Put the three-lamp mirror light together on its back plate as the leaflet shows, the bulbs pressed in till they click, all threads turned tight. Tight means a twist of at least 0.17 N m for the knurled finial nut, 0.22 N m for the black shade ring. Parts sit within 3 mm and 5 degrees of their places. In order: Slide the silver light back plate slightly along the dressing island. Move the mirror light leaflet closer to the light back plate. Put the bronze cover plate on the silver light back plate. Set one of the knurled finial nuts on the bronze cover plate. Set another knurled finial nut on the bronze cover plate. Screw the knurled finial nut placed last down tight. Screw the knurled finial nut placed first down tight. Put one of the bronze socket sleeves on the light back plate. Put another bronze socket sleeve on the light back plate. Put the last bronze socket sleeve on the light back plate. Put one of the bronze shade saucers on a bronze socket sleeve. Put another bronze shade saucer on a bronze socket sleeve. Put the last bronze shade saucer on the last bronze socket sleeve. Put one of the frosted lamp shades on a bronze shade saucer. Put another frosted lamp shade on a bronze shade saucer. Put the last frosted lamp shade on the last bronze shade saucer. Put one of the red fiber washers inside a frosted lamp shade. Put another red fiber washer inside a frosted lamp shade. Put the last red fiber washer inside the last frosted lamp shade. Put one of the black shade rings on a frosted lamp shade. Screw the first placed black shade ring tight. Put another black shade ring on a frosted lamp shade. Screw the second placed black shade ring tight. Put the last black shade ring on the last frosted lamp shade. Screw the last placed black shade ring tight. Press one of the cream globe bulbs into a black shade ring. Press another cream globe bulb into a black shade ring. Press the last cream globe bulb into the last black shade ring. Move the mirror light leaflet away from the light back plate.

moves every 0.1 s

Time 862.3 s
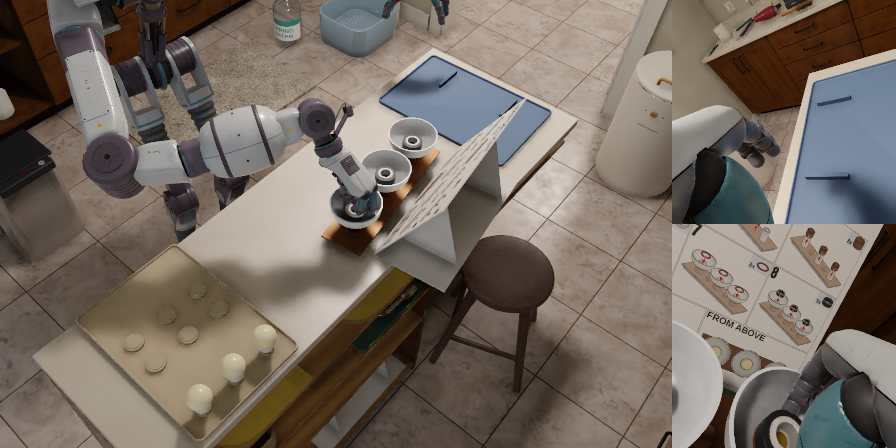C551 R511792499500600500567500426026t521526653i522591654m509555579e380752494 L555767657500600500401500515119t522522648i530362649m506362650e483718768

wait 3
R499500500
hold
hold
R499501500500507500500
R499501500500514500500
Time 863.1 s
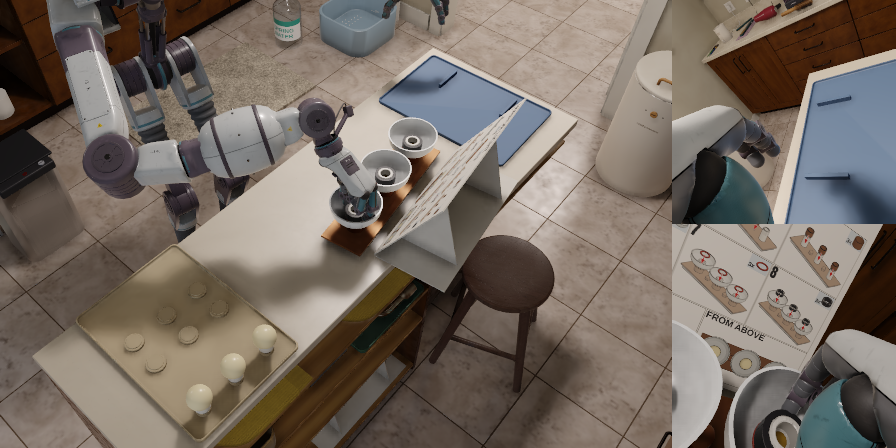C551 R511792499500600500565500424026t522526653i523591654m509555579e380752494 L555767657500600500401500515119t522522648i530362649m506362650e483718768

R500500500500518500500
R500500500500518501500
R500500500500518501500e516500507
R499500500500517501500
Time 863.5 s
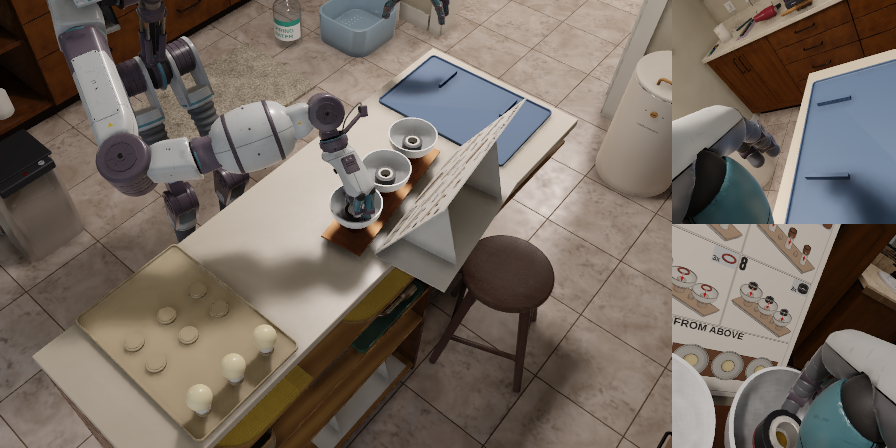C551 R511792499500600500544500410026t522526653i523591654m509555579e386753497 L555767657500600500401500515119t522522648i530362649m506362650e483718768

R499500500499511500500
hold
hold
R499500500500507501500
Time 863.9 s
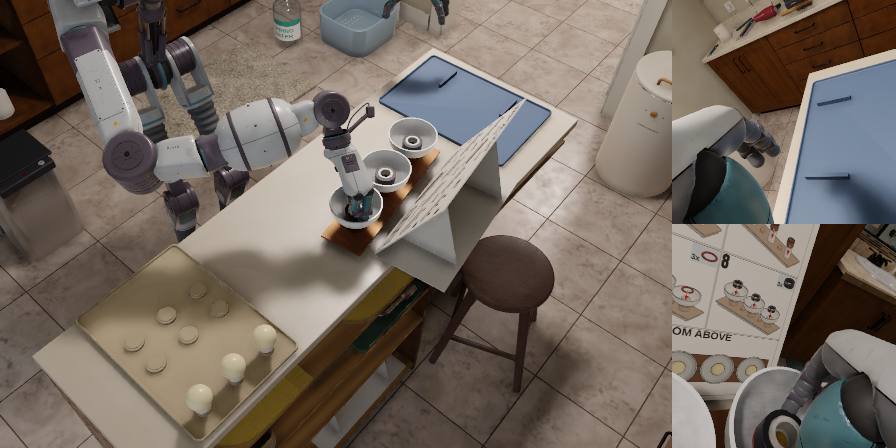C551 R511792499501600500535499406026t522526653i523591654m509555579e389754498 L555767657500600500401500515119t522522648i530362649m506362650e483718768

R499500500500514501500
R500500500500518500500
R500500500500518500500e517500509
R499500500500518501500e518492506
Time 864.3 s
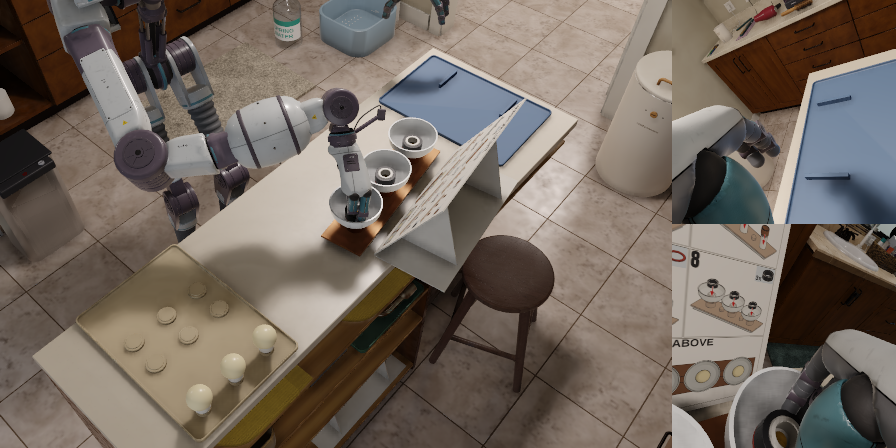C551 R511792499501600500514500401026t522526653i523591654m509555579e395755502 L555767657500600500401500515119t522522648i530362649m506362650e483718768

R499500500500517501500e516487504
R499500500500511501500
hold
R499500501500501500500
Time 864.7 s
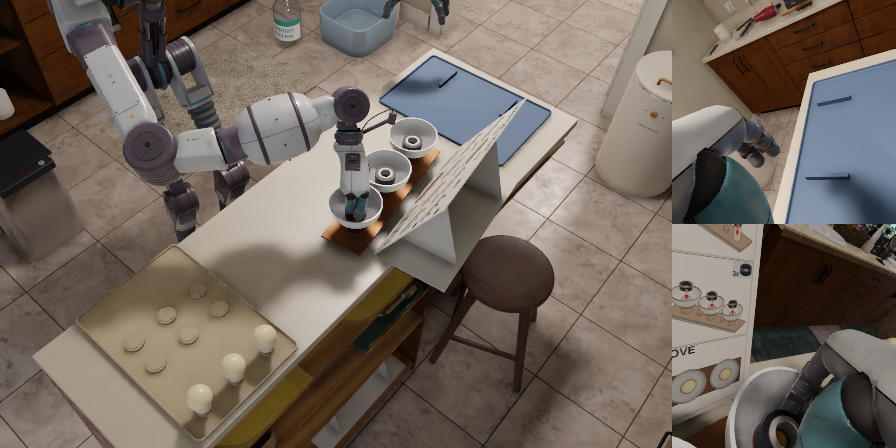C551 R511792499500600500498500400026t522526653i523591654m509555579e399751503 L555767657500600500401500515119t522522648i530362649m506362650e483718768

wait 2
Rt502519496i502481496
Rt500507499i500494499
Rt500499500i500501500
hold
Rt500499500
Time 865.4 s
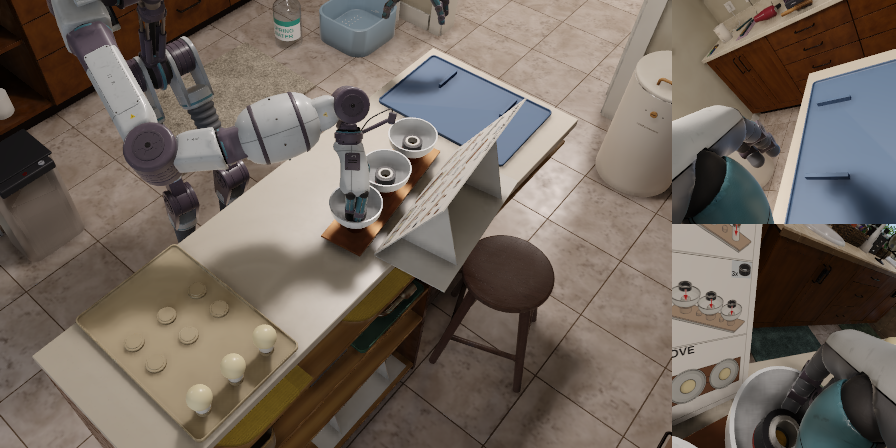C551 R511792499500600500497500400029t522525653i523593654m509555579e399751503 L555767657500600500401500515119t522522648i530362649m506362650e483718768

Rt500499500i499500500
Rt500497500i500502500
Rt500495500i500504500
Rt500497500
Rt500497500i500501500m500500501
hold
Ri500499500
Rt500497500m500500501
hold
Ri500499500
R500501500500497500500
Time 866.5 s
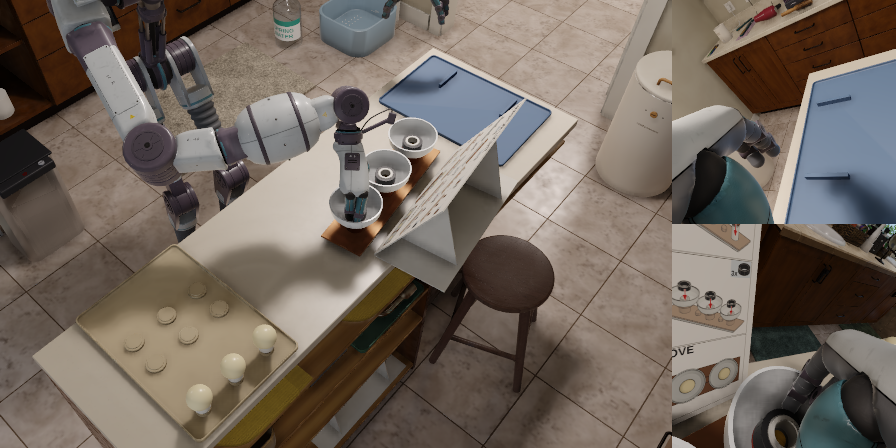C551 R511792499500600500497500400034t522521653i523595655m509555581e399752503 L555767657500600500401500515119t522522648i530362649m506362650e483718768

R501501500500482500500e484494488
R501501500500466500500t499498500
R499501500500456500500t499497500
R498501500501454499500e458493478
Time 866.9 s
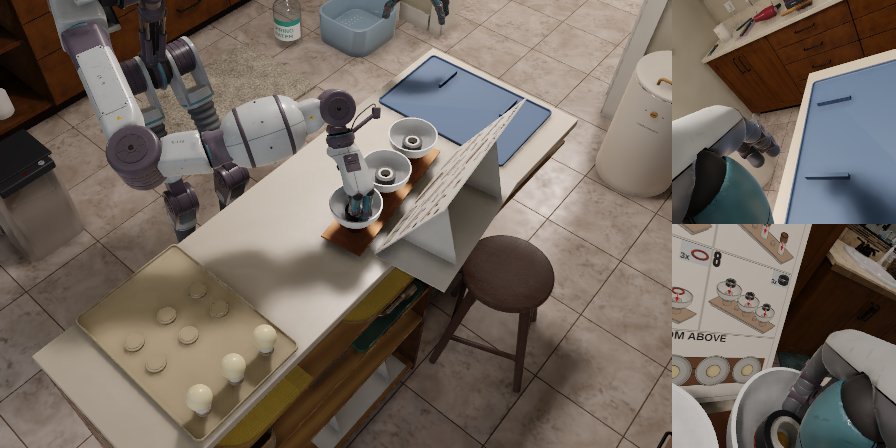C551 R511792499499600500536500407033t523522653i523594654m509555581e389749497 L555767657500600500401500515119t522522648i530362649m506362650e483718768

R499500500501454499500t499496501
R499500500501454499500
R499501500502454499500e467493486
R499501500502458498500
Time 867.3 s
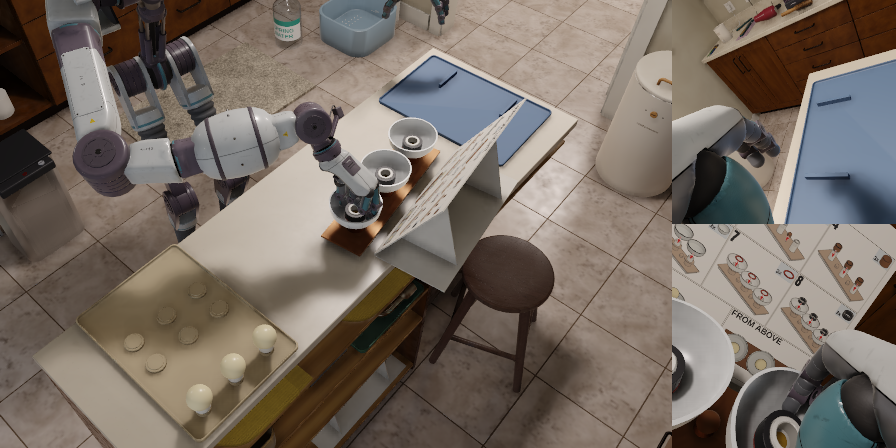C551 R511792499498600499585501448033t522521653i523595654m509555581e376746490 L555767657500600500401500515119t522522648i530362649m506362650e483718768

R499500499501473498500t499502500i499498500m500499512
R499500499501489498500t499505500i499496500
Rt499505500
Rt500505500i500501500
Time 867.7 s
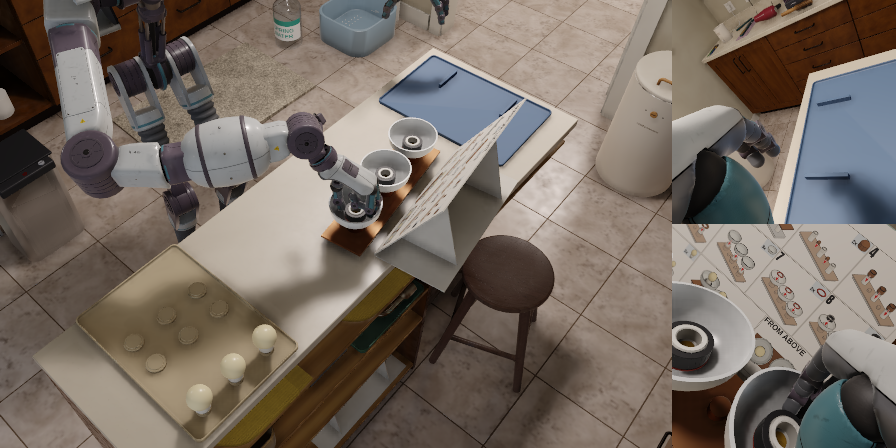C551 R511792499500600500595500470029t522524654i522593655m509554592e372745489 L555767657500600500401500515119t522522648i530362649m506362650e483718768

R500500500t500505499i501495499
Rt501516497i502483497m500500497
Rt502526494i504473494m500499496
Rt502528493i504471493m500500496
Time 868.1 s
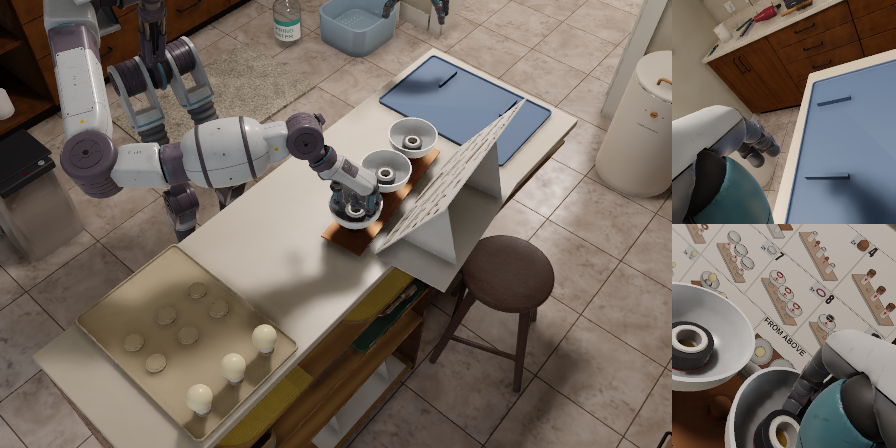C551 R511792499500600500595500469026t522526653i522591654m509554590e372745489 L555767657500600500401500515119t522522648i530362649m506362650e483718768

R500500500500505500500t502529493i504471493m500500496
R500500500500514500500m500500496
R500500500500521501500m500500496e509501503
R500500500500524501500m500500496
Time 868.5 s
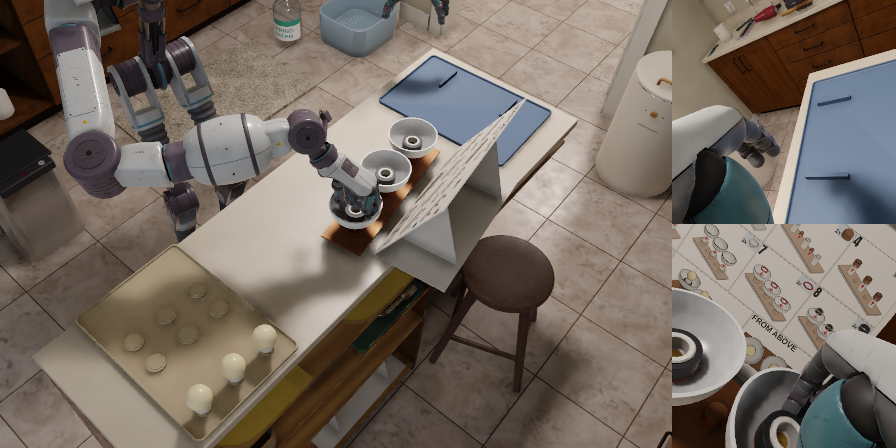C551 R511792499500600501589500454026t520526653i522591654m509554585e373746489 L555767657500600500401500515119t522522648i530362649m506362650e483718768

R500500500499525501500
R499500500499525500500t504529492m500500496
R499500500499519500500
R499500500499510501500
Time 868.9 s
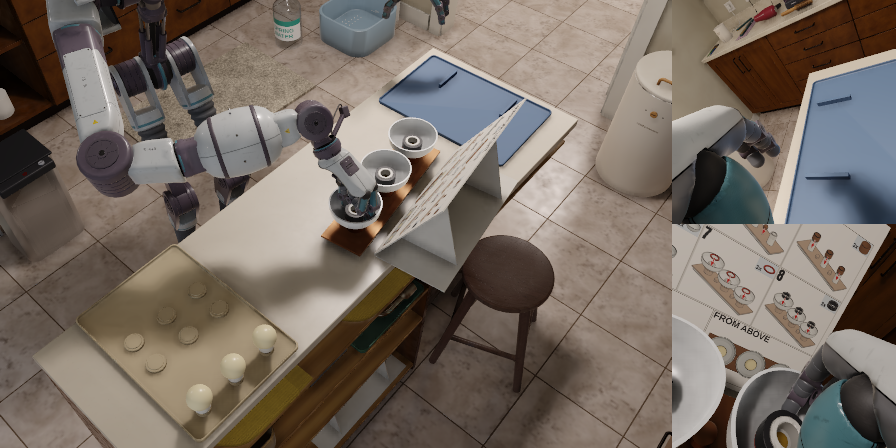C551 R511792499501600500570500428026t518526653i522591654m509554580e379748492 L555767657500600500401500515119t522522648i530362649m506362650e483718768

Rt508529493m500502498
R499500499500501501500
hold
R499500499500504500500e503497500
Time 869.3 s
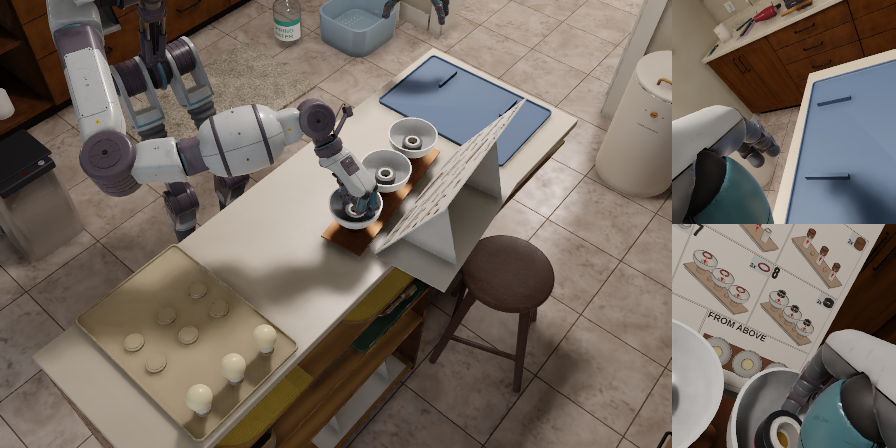C551 R511792499500600500568500426027t518526653i523591654m509556578e380748492 L555767657500600500401500515119t522522648i530362649m506362650e483718768

R499500500500510501500e507497502
R499500500500514501500
R499500500500515501500t508529493
R499500500500513501500
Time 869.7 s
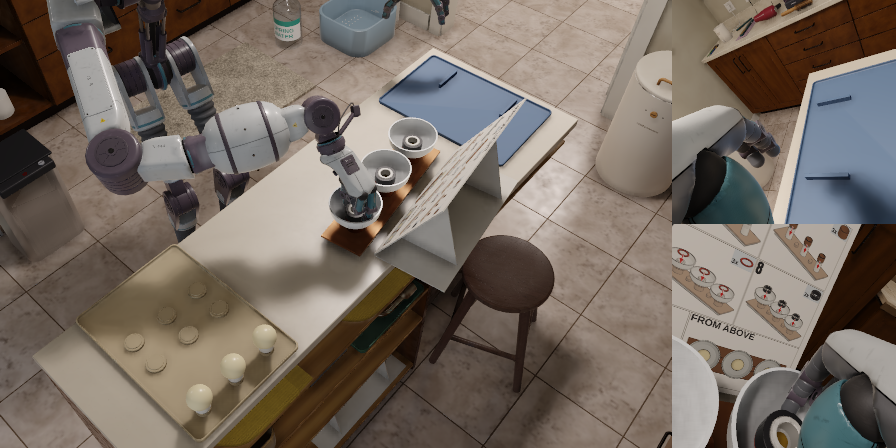C551 R511792499500600500557500418027t518526653i523591654m509556578e383748493 L555767657500600500401500515119t522522648i530362649m506362650e483718768

Rt511529493
hold
hold
R499500500500507500500
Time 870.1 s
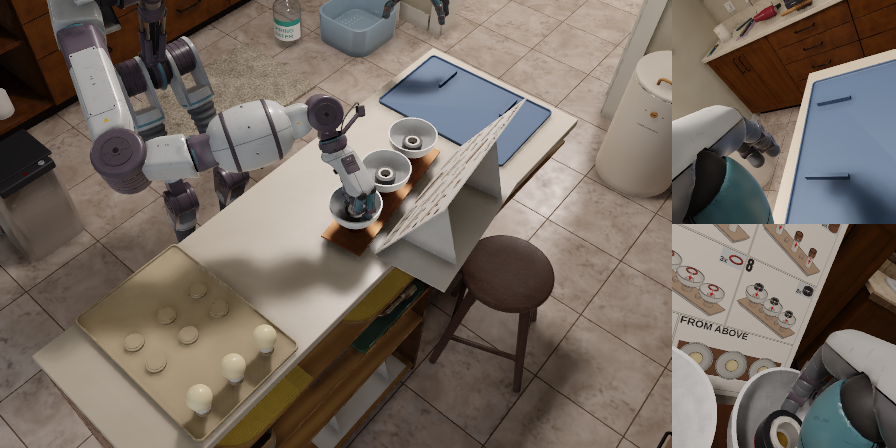C551 R511792499500600500551500414027t518526653i523591655m509556578e384748494 L555767657500600500401500515119t522522648i530362649m506362650e483718768

R499500500500514500500
R499500500500517501500t512529492
R499500500500516501500
R499500500500511501500e511498504
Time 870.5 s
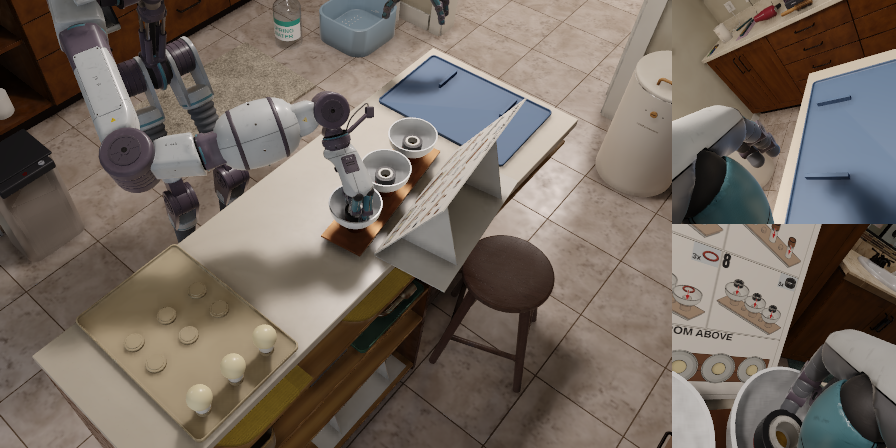C551 R511792499501600500536500407026t517526653i524590655m509556578e389750497 L555767657500600500401500515119t522522648i530362649m506362650e483718768

R499500500t514529493
hold
Rt516529493
Rt512522495i501479495
Rt504508499i500493499
Rt499500500i500501500
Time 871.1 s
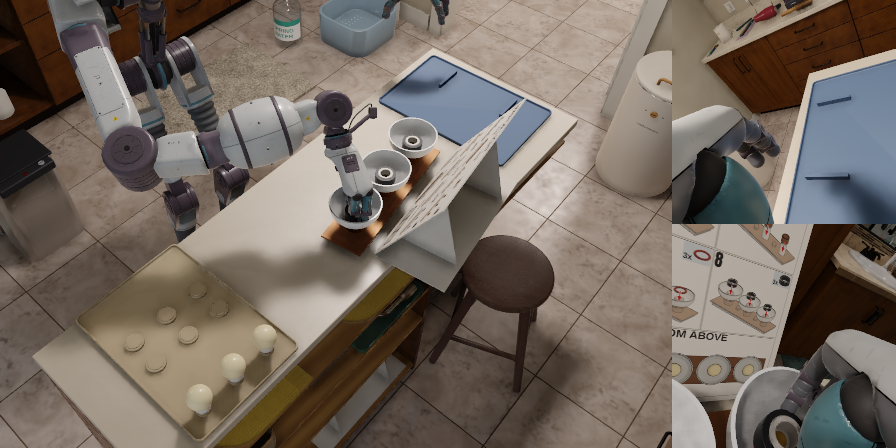C551 R511792499500600500531500405027t516526653i524591655m509556578e390749497 L555767657500600500401500515119t522522648i530362649m506362650e483718768

Rt500499500
hold
Rt501499500i499500500
Rt501497500i500502500
Rt502493500i499506500m500499504
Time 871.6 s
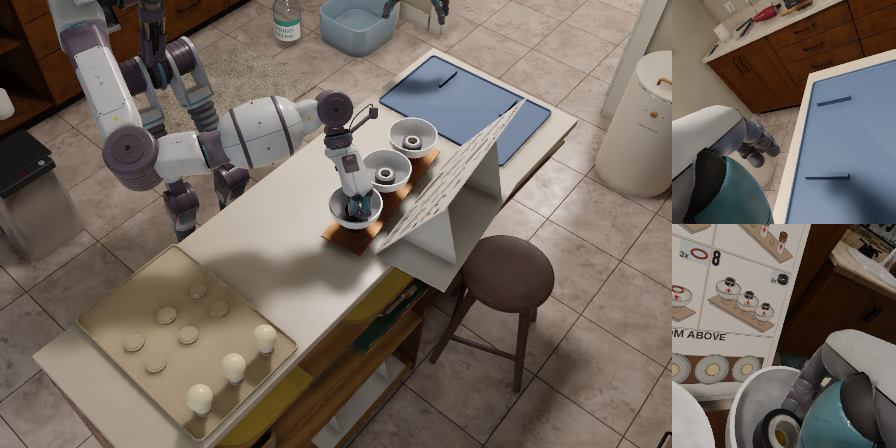C551 R511792499500600500530500404032t517523653i523594655m509556579e390749497 L555767657500600500401500515119t522522648i530362649m506362650e483718768

Rt503495500i498506500m500498508
Rt504496500i498504500m500498509
Rt504497501i498503500m500500509
Rt504497501
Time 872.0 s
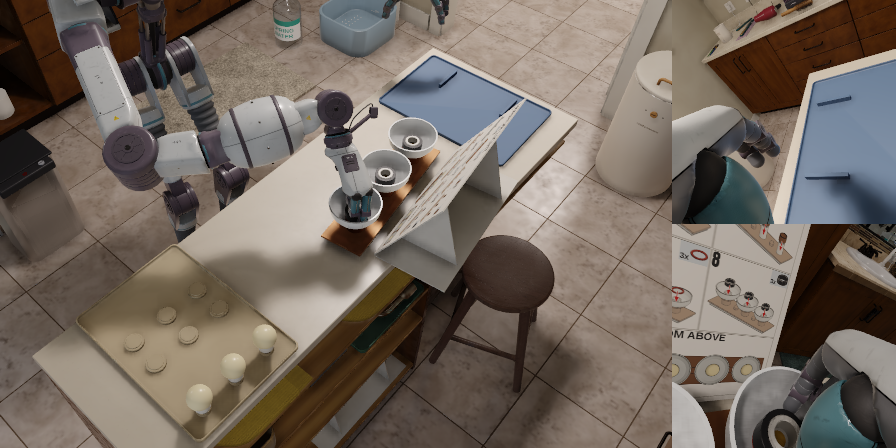C551 R511792499500600500530500404034t520521653i522597655m509554590e390749497 L555767657500600500401500515119t522522648i530362649m506362650e483718768

Ri499503500m500501504
hold
Rt502497500i499503500
R501499500
R501489500i499504500
R500475500
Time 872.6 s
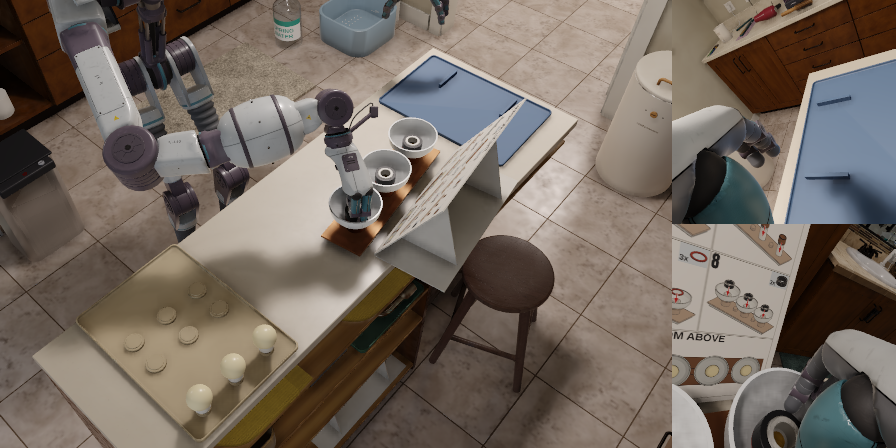C551 R511790499500600500530500404038t523519653i521599655m509555592e390748497 L555767657500600500401500515119t522522648i530362649m506362650e483718768

R497460497t500499500i500499500
R490455492t499505500i501495500e495477490
R479461481500499500500t499516498i502484498m500500497e481479485
R467476471t499501500i501498500m500500501e466487482
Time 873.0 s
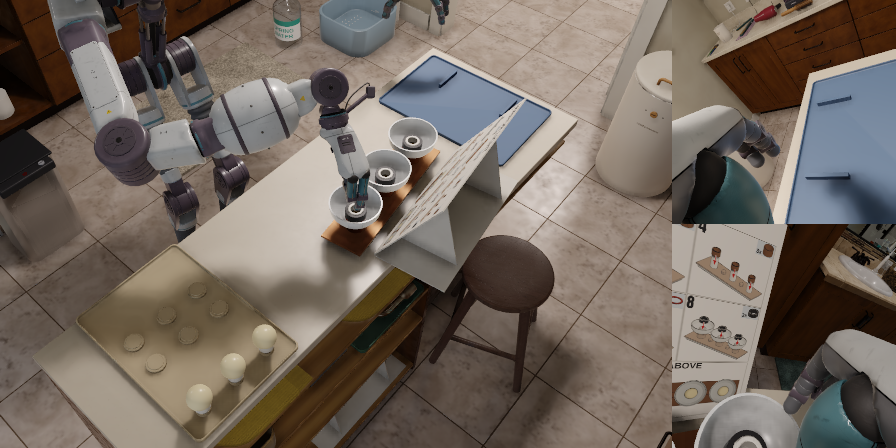C551 R507774496500600500530499405030t522524653i522593654m509555592e388740493 L555767657500600500401500515119t522522648i530362649m506362650e483718768

R461491463i500503500e457495482
R461501459501499500500e454499484
R464506456500498500500
R468507453
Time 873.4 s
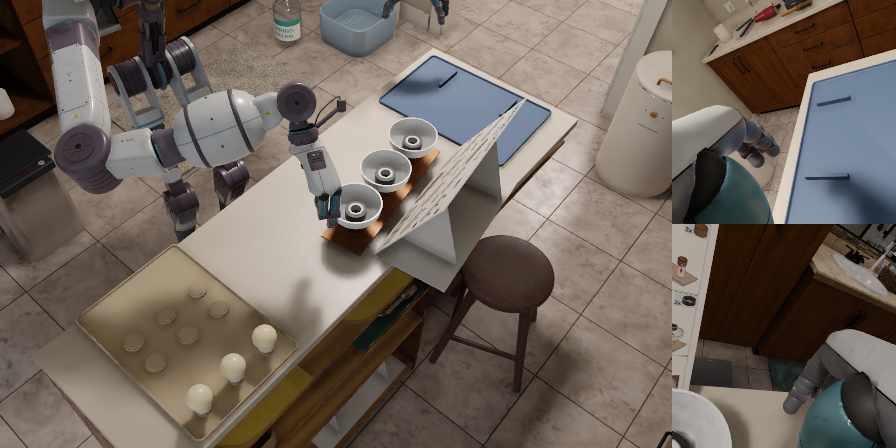C551 R491772479500600500532500405034t522520653i522596654m509555593e369739487 L555767657500600500401500515119t522522648i530362649m506362650e483718768

R472507452500498500500
R474506450e466496493
R475506449500498500500
R475506448500498500500
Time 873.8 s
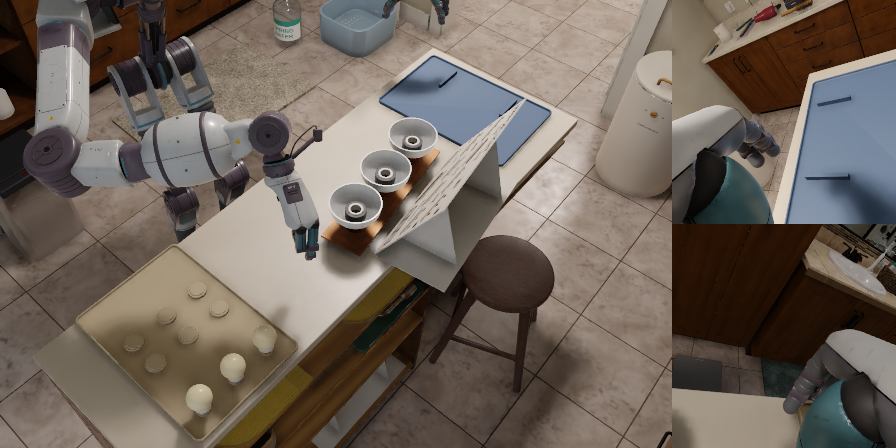C551 R480775459500600500534500406035t522520653i522596654m509555593e355739484 L555767657500600500401500515119t522522648i530362649m506362650e483718768

R477507449
R478507448500499500500e479497497
R479506448500498499500e481495497
R479505448
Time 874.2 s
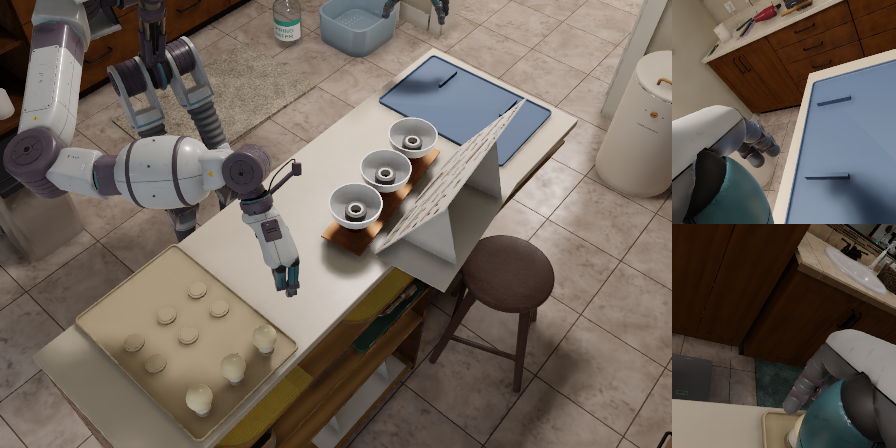C551 R470778438499600501537501407035t522520653i522596654m509555593e347738483 L555767657500600500401500515119t522522648i530362649m506362650e483718768

R479505450499499499500
R481506453499499500500
R485505463499499500500
R490503475
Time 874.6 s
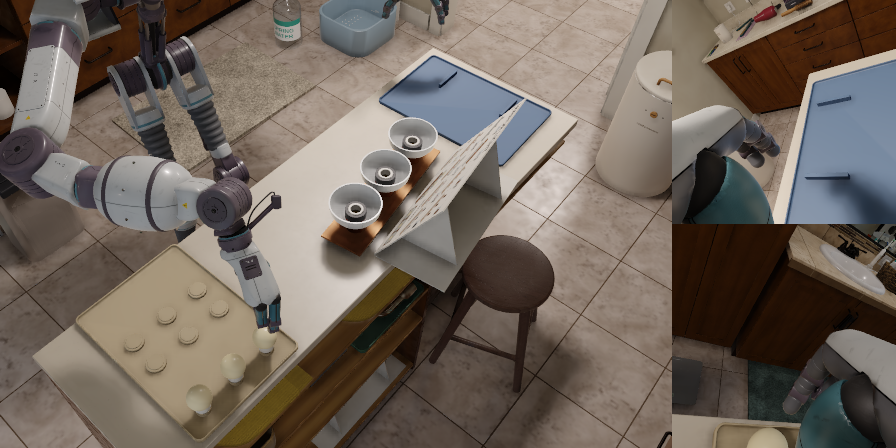C551 R462780419499600501538501408035t522520653i522596654m509555593e344737483 L555767657500600500401500515119t522522648i530362649m506362650e483718768

R495501488
hold
hold
hold
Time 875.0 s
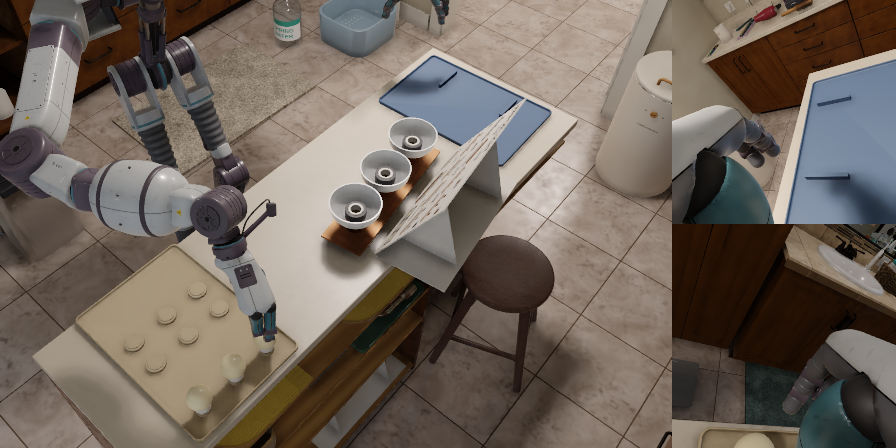C551 R461780416500600500538500408035t522520653i522596654m509555593e343738483 L555767657500600500401500515119t522522648i530362649m506362650e483718768

hold
Rt500496501i501505502m499500505
Rt499486502i504515503m498505526
Rt500477501i508525501m498532551
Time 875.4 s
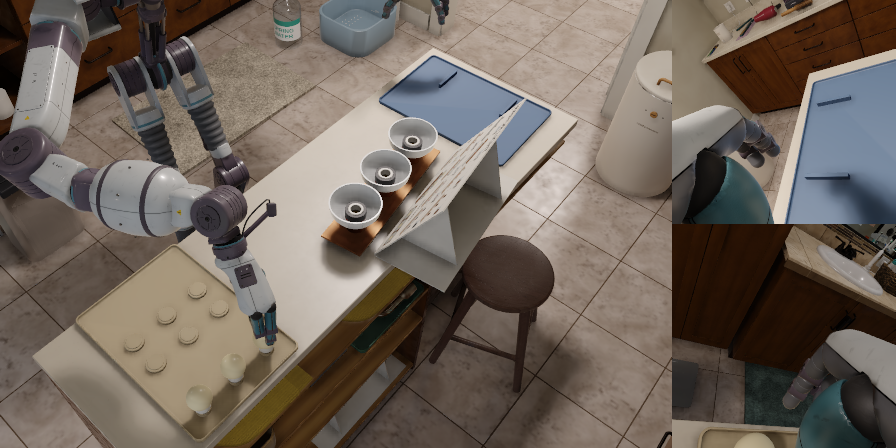C551 R461780416500600500538500408044t521515654i523604656m507554603e343738483 L555767657500600500401500515119t522522648i530362649m506362650e483718768

Rt500475499i509524498m500562552
Rt500480497i504515497m502565531
Ri504508498m502537508
Rm501519500
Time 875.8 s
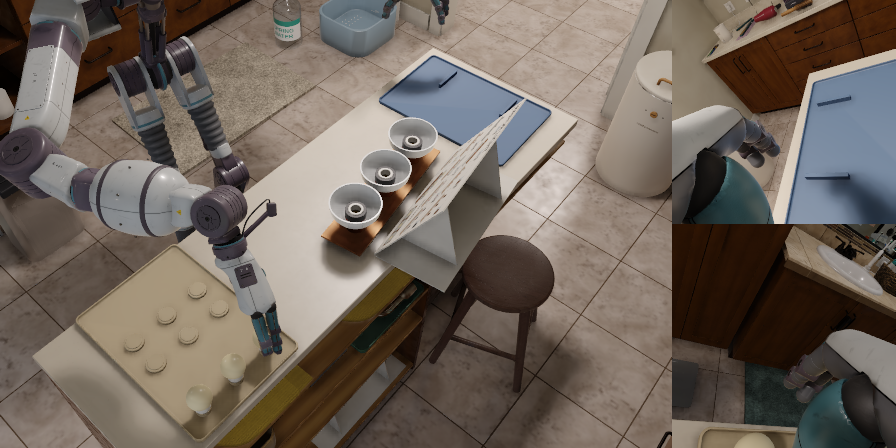C551 R461780416500600500538500408117t521487652i531628654m509622655e343738483 L555767657500600500401500515119t522522648i530362649m506362650e483718768

hold
Rm500506500
hold
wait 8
R500512500500499500500t500508502i501497501m500497500e499502501
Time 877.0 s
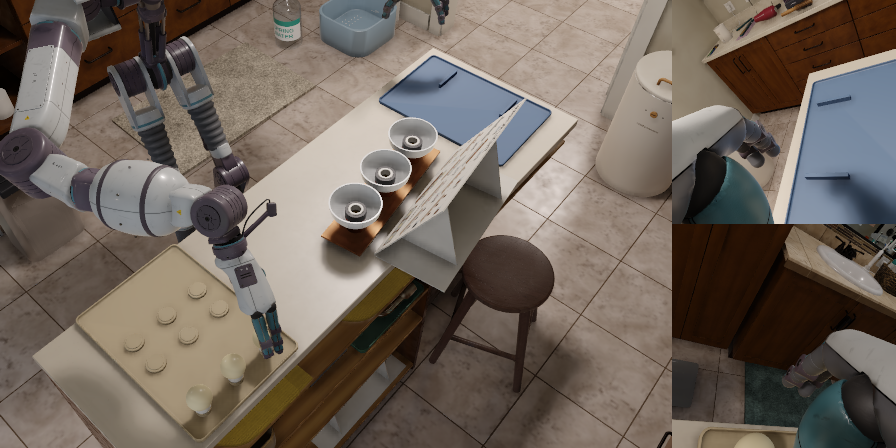C551 R461780416500600500538500408119t521486652i533628654m509630655e343738483 L555767657500600500401500515119t522522648i530362649m506362650e483718768

R501525501t500512502i501493501m500494500e498507502
R500531502t500514501i500490500m500491500
R501529502t500512500i500492499m500490500
R500523500t500509500m500489500
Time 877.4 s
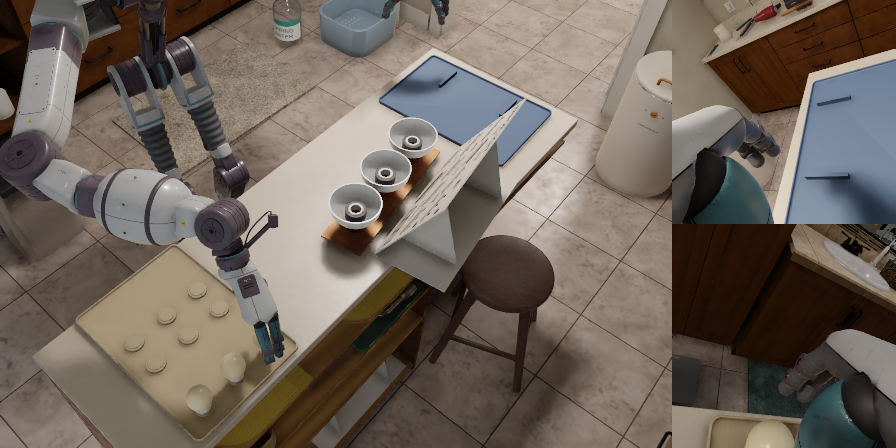C551 R461791416500600500539500408096t521502654i533616656m509620655e343741484 L555767657500600500401500515119t522522648i530362649m506362650e483718768

R500521501t500509500i500496499m500489500
R500512500t500505500i500493500m500489500
Rt500504500i500490500m500489500
R500500500t500503500i500490500m500495500
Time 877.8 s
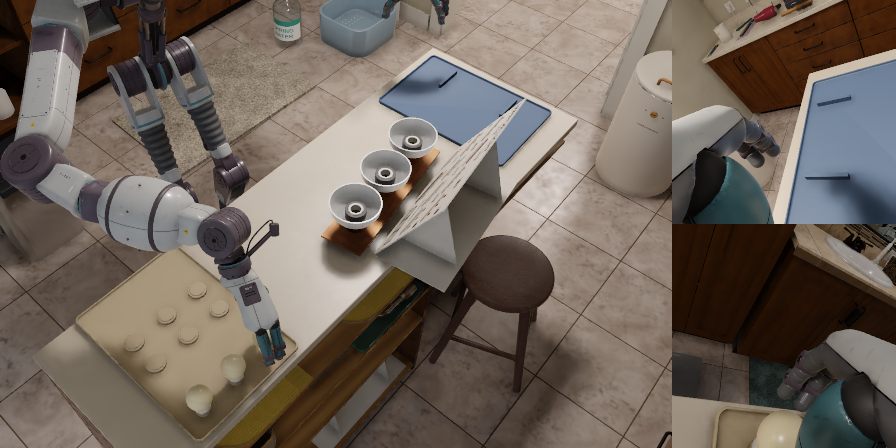C551 R461796416500600500539500408077t521509654i533609655m509606655e343744484 L555767657500600500401500515119t522522648i530362649m506362650e483718768

Ri500496500m500496500
Rt500503500i500497500
hold
Rt500499500i500499500m500499500
Rt500502500i500496500m500495500
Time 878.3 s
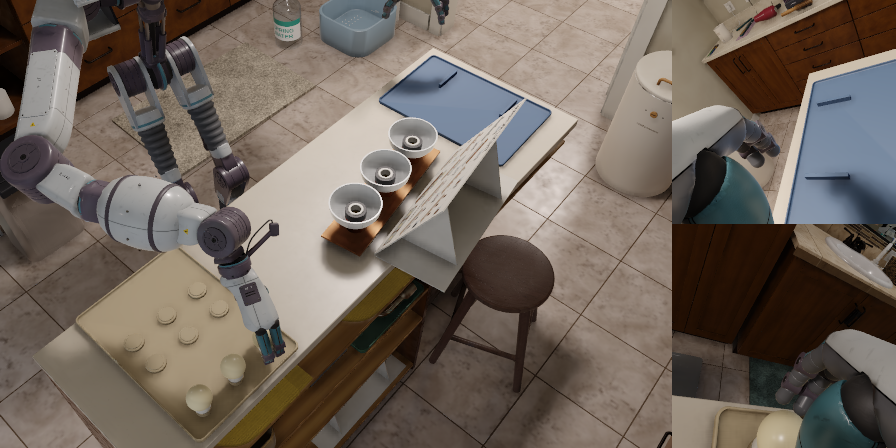C551 R461796416500600500539500408069t521512654i533603655m509602655e343744484 L555767657500600500401500515119t522522648i530362649m506362650e483718768

Rt500506500i500493500m500492500
Rt500509500i500490500m500490500
Rt500511500i500490500m500490500
Rt500511500i500489500m500489500
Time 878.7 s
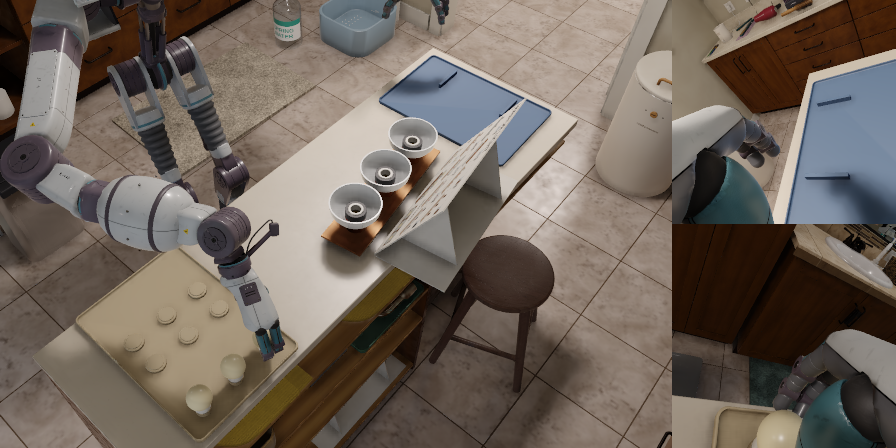C551 R461796416500600500539500408047t521523654i533591655m509590655e343744484 L555767657500600500401500515119t522522648i530362649m506362650e483718768

Rt500510500i500495500m500494500
Rt500500499i500499499m500498499
Rt501512497i499495498m500494497
Rt502523495i499489498m500489496
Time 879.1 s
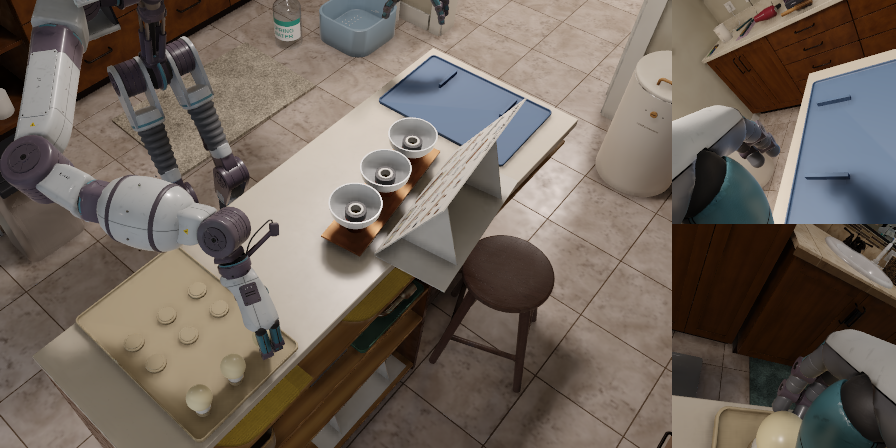C551 R461796416500600500539500408043t522524653i533588654m509587654e343744484 L555767657500600500401500515119t522522648i530362649m506362650e483718768

Rt502530492i499486497m500487495
R500500500t502528493
Rt502530493i498485497m499485496
hold
hold
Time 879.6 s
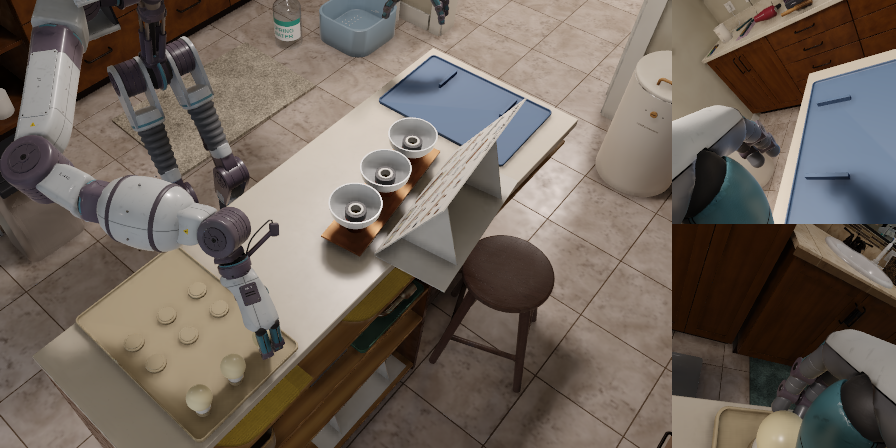C551 R461796416500600500539500408042t521525653i534587654m509587654e343744484 L555767657500600500401500515119t522522648i530362649m506362650e483718768

R500489500
R501476501
R503462503e500482496
R505457509e502480495
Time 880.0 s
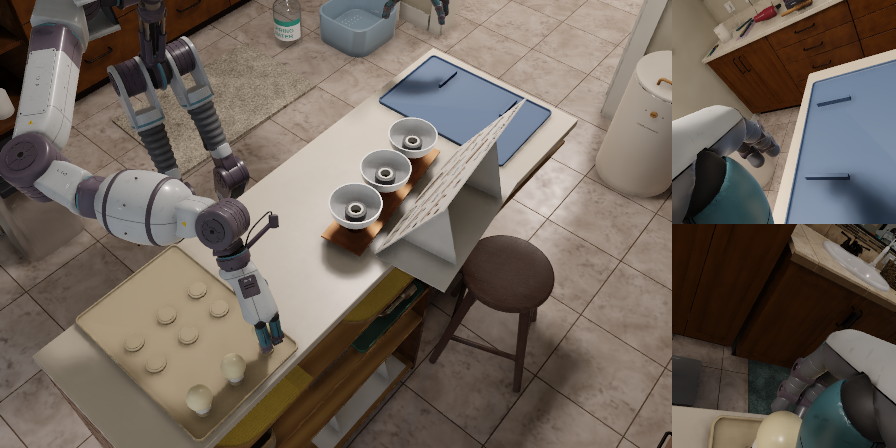C551 R462788417500600500539500408041t521525653i533587655m508587655e343741483 L555767657500600500401500515119t522522648i530362649m506362650e483718768

R512455520500499500500e505481496
R519461531501497500500e509486497
R525468540501493500500e512489498
R528477545501490501500e513493499
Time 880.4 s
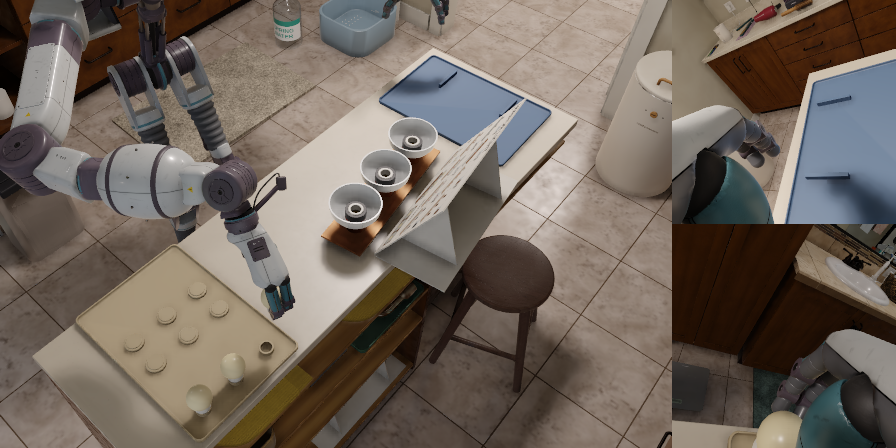C551 R469772428500600500543500410041t521525653i533587655m508587655e346734482 L555767657500600500401500515119t522522648i530362649m506362650e483718768

R529486548501490501500e516497500
R530491548501491500500e518499501
R530494549501491500500e519501502
R531495550501491500500e521501503
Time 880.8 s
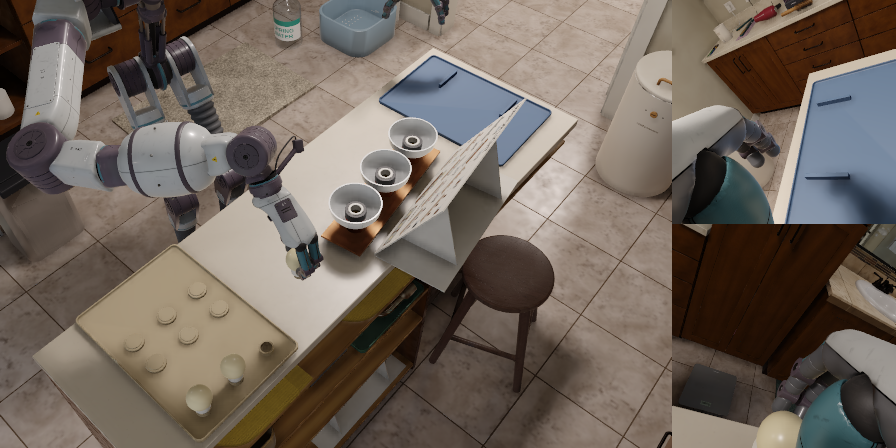C551 R481767448500600500555500417041t521525653i533587655m508587655e352734482 L555767657500600500401500515119t522522648i530362649m506362650e483718768

R530498550501491500500e523502504
R530497549501492500500e524501504
R530497549501492500500e526501505
R530497549501492500500e528501506
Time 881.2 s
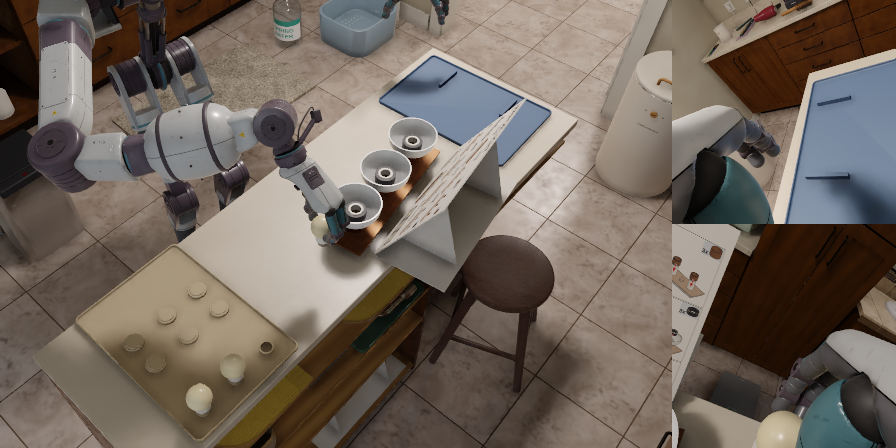C551 R492766466500600501563501423041t521525653i533587655m508587655e362734484 L555767657500600500401500515119t522522648i530362649m506362650e483718768

R530497550501491500500e529501507
R530498550501491500500e530501507
R530498550500492500500e531501508
R530497549500492500500e532500510
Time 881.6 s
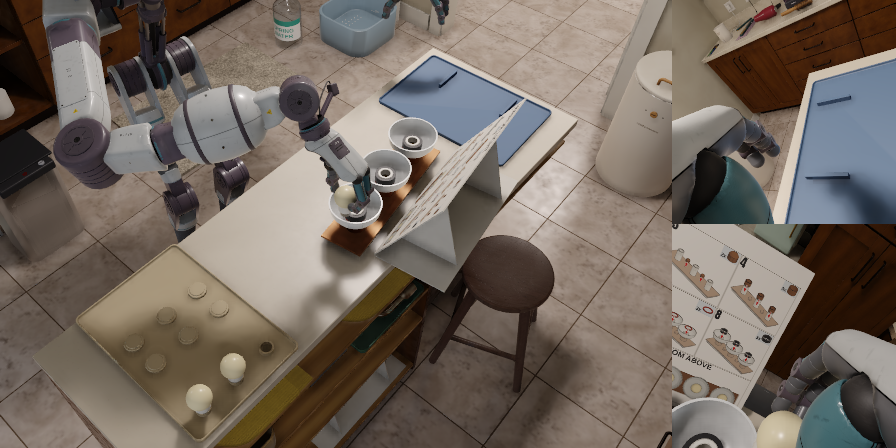C551 R506765489499600502573502432041t521525653i533587655m508587655e375735487 L555767657500600500401500515119t522522648i530362649m506362650e483718768

R530496549501492500500e533499512
R530496549501491500500e533499513
R530497550501491500500e534499514
R530497550500492499500e534499515
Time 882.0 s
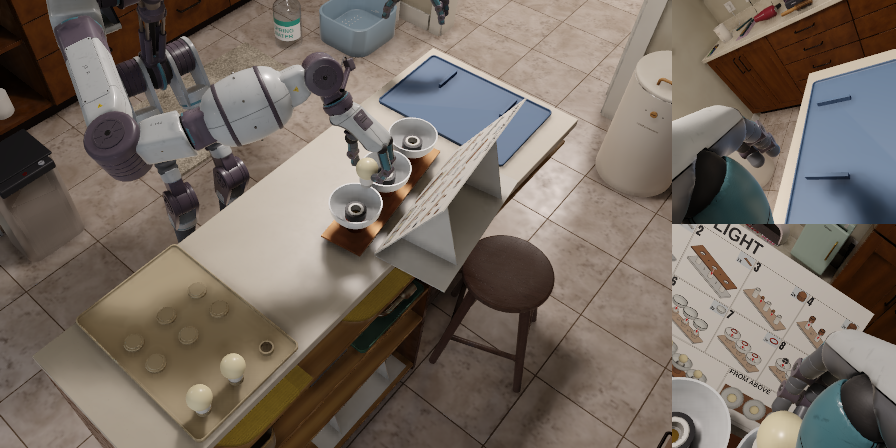C551 R519764509498600502581503442041t521525653i533587655m508587655e389734492 L555767657500600500401500515119t522522648i530362649m506362650e483718768

R530497549500492499500e534498517
R530498549501492500500e535498519
R530497549501491500500e535498520
R530498550501491500500e535498522
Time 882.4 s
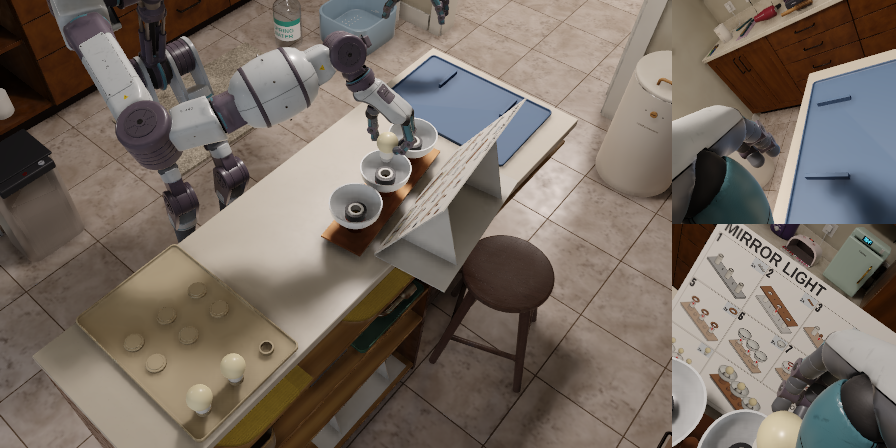C551 R531763529498600503588503452041t521525653i533587655m508587655e403733499 L555767657500600500401500515119t522522648i530362649m506362650e483718768

R530499549500491499500e534498523
R529501549500491499500e533499524
R527510547501492499500e530504525
R525516541501493499500e525506523
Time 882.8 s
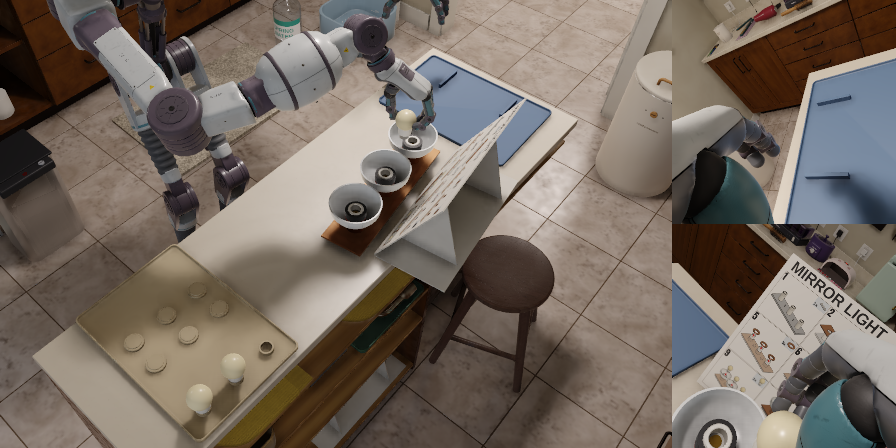C551 R542763547498600503592503462041t521525653i533587655m508587655e417733509 L555767657500600500401500515119t522522648i530362649m506362650e483718768

R517522528e516501515
R508524514e506496504
R502515503500500499500e501495499
hold
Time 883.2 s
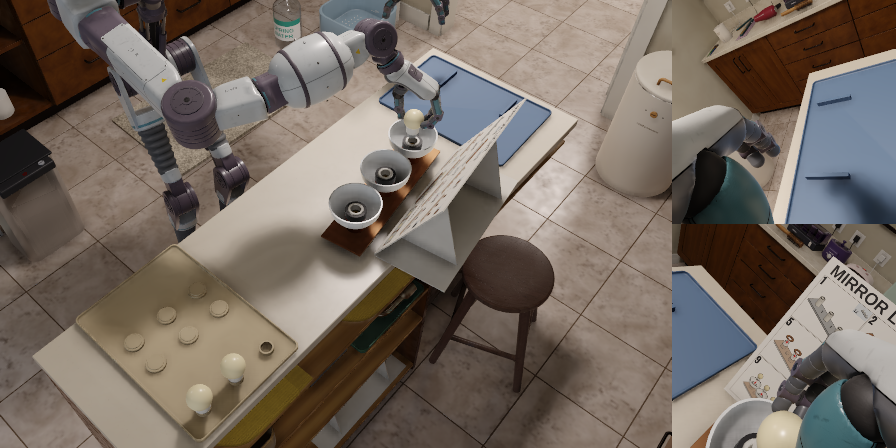C551 R549772557498600503594503466041t521525653i533587655m508587655e421732513 L555767657500600500401500515119t522522648i530362649m506362650e483718768

hold
R500499500
R501501501
R503505500500500501500e502497501
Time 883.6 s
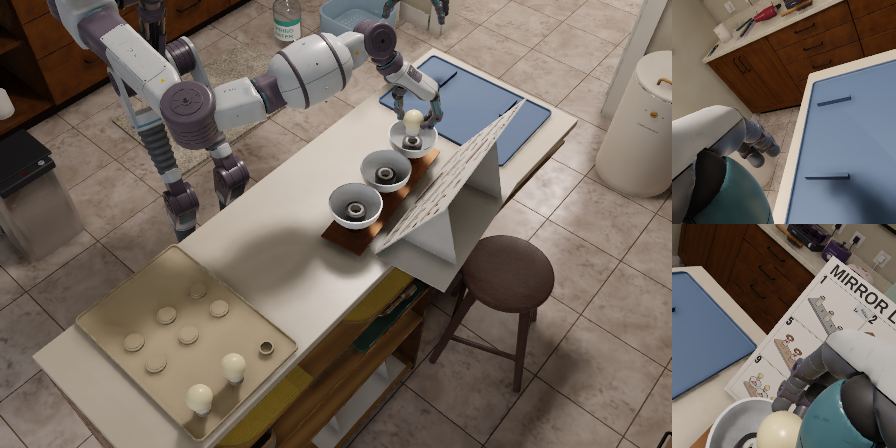C551 R549772557498600503594502467041t521525653i533587655m508587655e421732513 L555767657500600500401500515119t522522648i530362649m506362650e483718768

R504508500e503493502
R503510500e502492500
R501510500e500493499
R499512499e499495498
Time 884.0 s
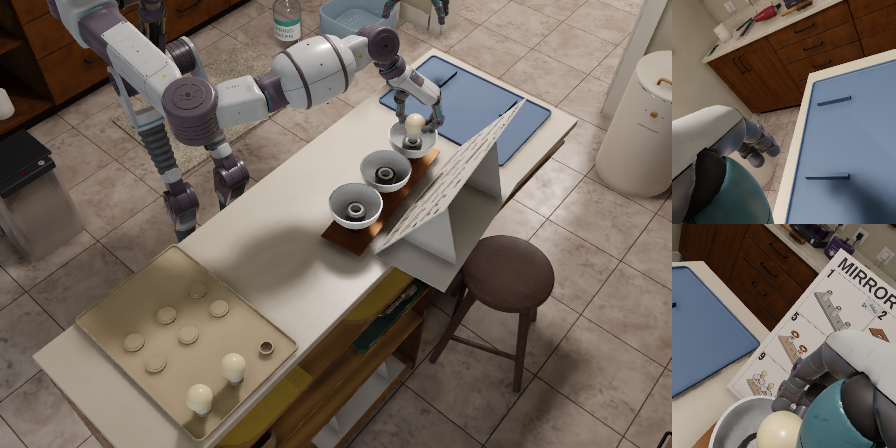C551 R550777557497600503594504467041t521525653i533587655m508587655e422730513 L555767657500600500401500515119t522522648i530362649m506362650e483718768

R500509499e499493498
R500508500e500497499
hold
hold
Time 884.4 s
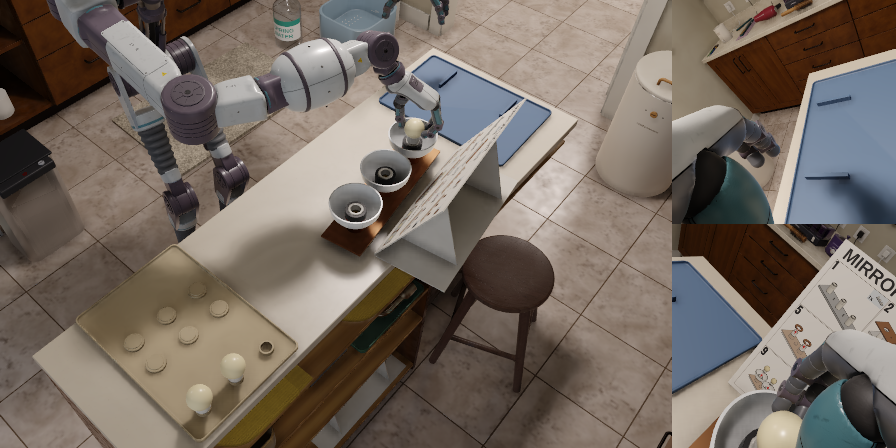C551 R550779557498600503594503467041t521525653i533587655m508587655e422728513 L555767657500600500401500515119t522522648i530362649m506362650e483718768

hold
R499503500
R500507500
R500509500
